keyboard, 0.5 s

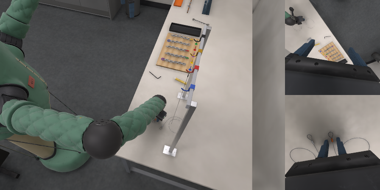R 89 1067 490, 0 100 0, -77 0 64, 26. L -74 514 824, 0 100 0, -40 0 92, 110. Camera 1079, 0 85 53, 100 0 0

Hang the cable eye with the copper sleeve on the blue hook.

R> r4 s1 x26
